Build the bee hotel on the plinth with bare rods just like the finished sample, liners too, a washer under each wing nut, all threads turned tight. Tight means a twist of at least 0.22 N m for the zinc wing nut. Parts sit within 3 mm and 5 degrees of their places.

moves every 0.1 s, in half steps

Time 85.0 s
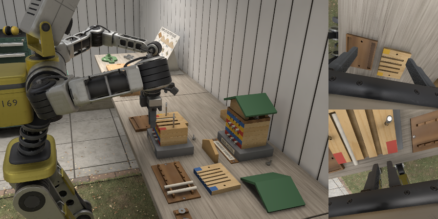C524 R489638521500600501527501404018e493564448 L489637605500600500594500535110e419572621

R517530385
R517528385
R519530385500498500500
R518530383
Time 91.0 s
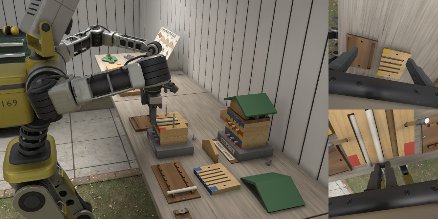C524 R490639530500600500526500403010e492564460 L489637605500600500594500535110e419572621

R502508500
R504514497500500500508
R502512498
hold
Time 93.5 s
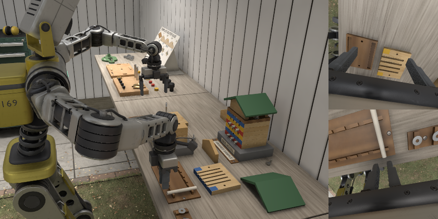C524 R501656451500600501530501405018e466578392 L489637605500600500594500535110e419572621

R501506494
hold
hold
R507514505
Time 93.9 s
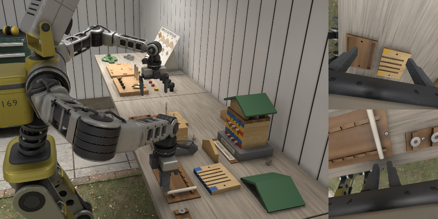C524 R502657451500600501530501405018e466579392 L489637605500600500594500535110e419572621

R513528506498502500500
R511532504
R504526501500500500497e509514507
R502516500500500498496
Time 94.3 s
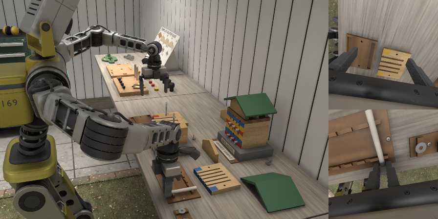C524 R503663451500600500529500404014e469580394 L489637605500600500594500535110e419572621

R500506500500500498497
hold
R500498500500500500497
hold
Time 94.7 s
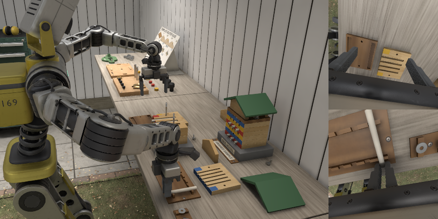C524 R503663451500600500529500404010e469581394 L489637605500600500594500535110e419572621

R500496500
R499476504
R496452513
R490426534
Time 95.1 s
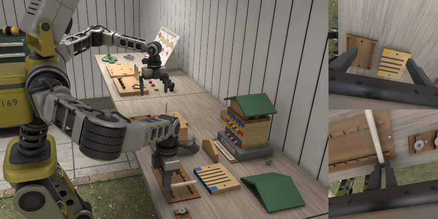C524 R503656453501600500529500404010e468580394 L489637605500600500594500535110e419572621

R481410556
R476410575500502500500
R472416586e543456551
R470422595500502502500
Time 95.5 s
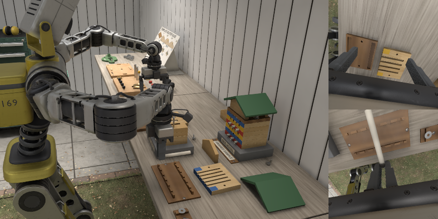C524 R498637470501600500528499404010e475573400 L489637605500600500594500535110e419572621

R468428597
R467434601
R467436601500502500500e540450589
R465440603e533448596
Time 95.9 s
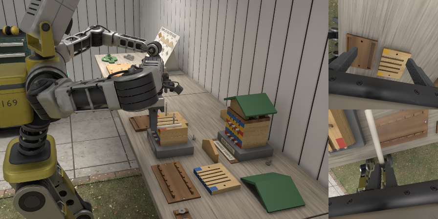C524 R490623491501600499527499404010e484563417 L489637605500600500594500535110e419572621

R465448603502502500500e525456597
R467466603502502500500e520468602
R469490601e515480601
R474524584500502502500e515500589
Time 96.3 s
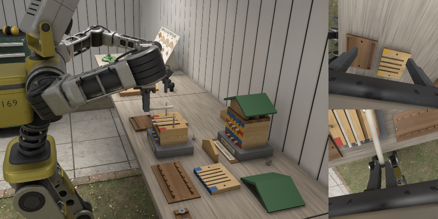C524 R483618513501600499526499403010e489555439 L489637605500600500594500535110e419572621

R478556563e514518569
R490578536
R501582516
R522566510
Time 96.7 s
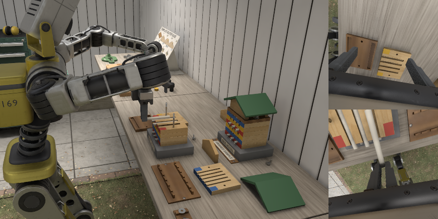C524 R482633520500600499525499403010e492561451 L489637605500600500594500535110e419572621

R542546511
R551530511
R544522511
R528512507
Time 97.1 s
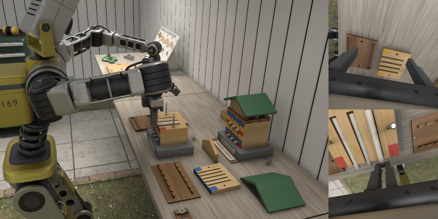C524 R492639523500600500525500403010e493566453 L489637605500600500594500535110e419572621

hold
hold
hold
R500506500502500498500 L514512489
R500512498502500498508 L532526476
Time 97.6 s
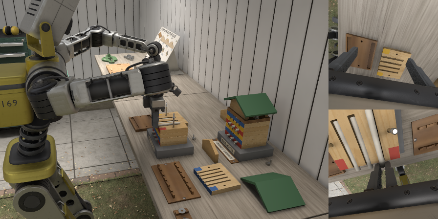C524 R492640523501600500525500403010e494567453 L490638604500600500594500535110e420573620

R500512498 L556542462
R500502500 L571554453
R496482499 L574560447
R495466497 L568560450
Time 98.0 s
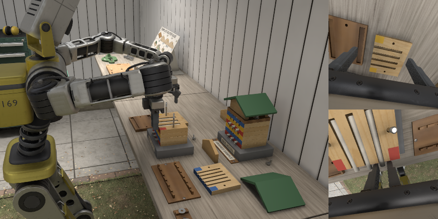C524 R492640522501600500525500403018e494567452 L503649595499600499594501535110e435579610

R504466487500508500500 L550552463
R518476475500520502500e495480472 L531542478
R540488452500540500500e496488452 L515524491
R559496431500556500500e495498434
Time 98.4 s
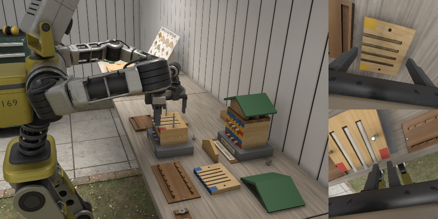C524 R496634517501600501510500401018e493563446 L511658589499600500594501535110e442584602

R571502417500566500500e491504424
R576504412500570500500e487504427
R578506409500572500500e486508433
R576506410500572500500e485510440
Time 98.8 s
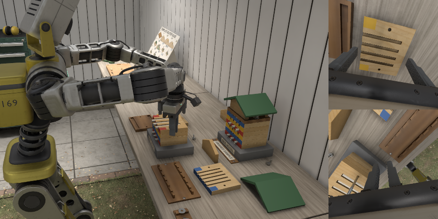C524 R511635498501600501460501408018e490565431 L511657589500600500594500535110e442584602

R576506410500570500500e485508448
R576506410500570500500
R574504414500568500500
R569506419500564500500
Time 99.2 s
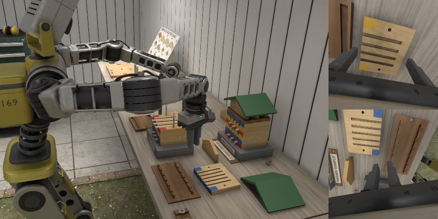C524 R528636479500600501420501440018e487567420 L511657589500600500594500535110e442584602

R554504438500550500500
R535502457500534500500
R519500479500518498500
hold
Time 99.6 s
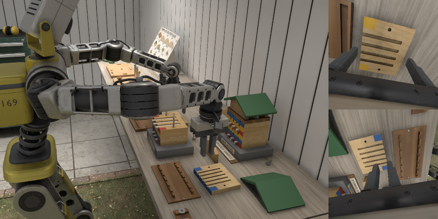C524 R536637469500600501406501465018e486569418 L511658589500600500594500535110e442584602

hold
hold
hold
hold
R498500502
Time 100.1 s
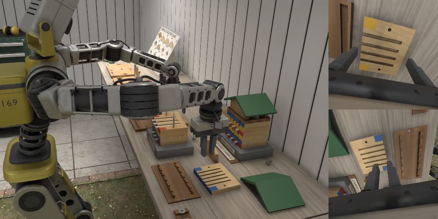C524 R536637469501600501406501465018e486569418 L511657589500600500594500535110e442584602

hold
hold
hold
L504510501484500501500
L507522503470500501500
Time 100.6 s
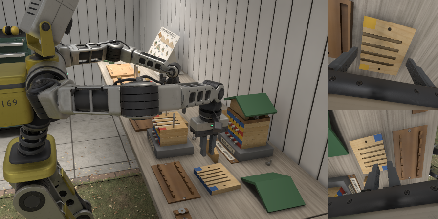C524 R536637469501600501406501465018e486569418 L511658589500600495594502535110e442585602

L503526506476500502500
L500518500
L497510496
L493506497502498498500
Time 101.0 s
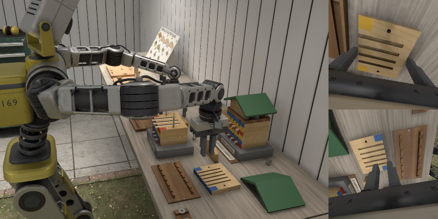C524 R536637469501600501406501465018e486569418 L511662589499599485594507534110e442590602

L492504499503498495500
L494504499503500493500
L496506499505500495500
L496508499510500496500
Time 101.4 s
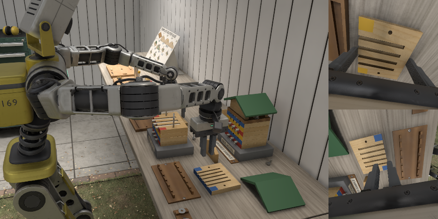C524 R536637469501600501406501465018e486569418 L510663589502599487594503535110e440589605

L498506498516500501500
L498506500521500506494
L500502500517500505500
L500502500507500503500
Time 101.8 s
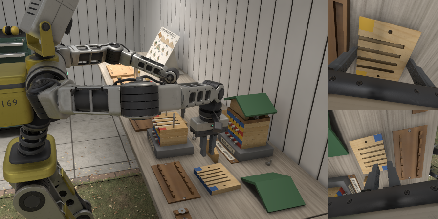C524 R536637469501600501406501465018e486569418 L510664589501600500594500535110e442587603

hold
hold
hold
hold
L500474500
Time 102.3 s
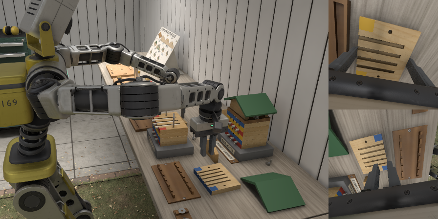C524 R536637469501600501406501465018e486569418 L510664589500600500594500535109e442587602

L500444500
L502406498
L499382496
L500370490500502500500
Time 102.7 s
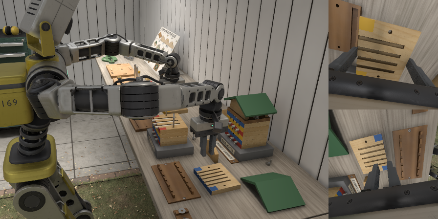C524 R536637469501600501406501465018e486569418 L510643588500600500594500535109e440579604

L500372478e497432492
L498380456
L496392432500504500500
L494422406500506500500
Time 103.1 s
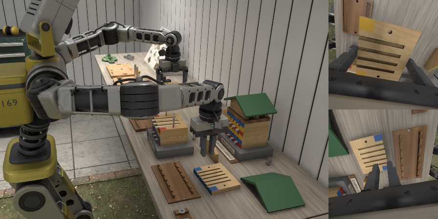C524 R536637469501600501406501465018e486569418 L509618577500600500594499533109e440565602

L492452386500506500500
L493484375500506502500
L494504373498506500500
L495516377498506500500
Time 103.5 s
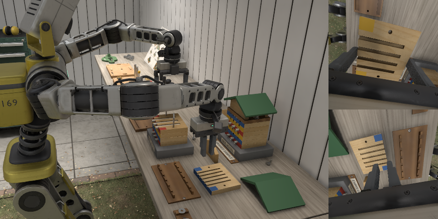C524 R536637469501600501406501465018e486569418 L508616551500600500596500529109e446562592

L493518388500506500500
L495522412
L498522440e514502465
L499514472
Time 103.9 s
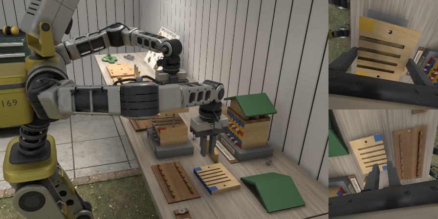C524 R536637469501600501406501465018e486569418 L506620534500600501596500526109e452563581

hold
hold
L500500502500502500500
L500500500
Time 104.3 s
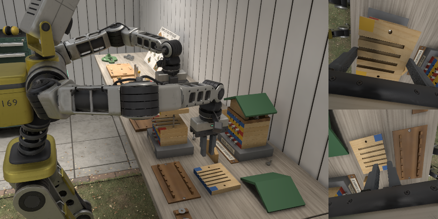C524 R536637469501600501406501465018e486569418 L507621534500600500597500526109e452563580

L500504500
L498510502
L498512502498500500500
hold
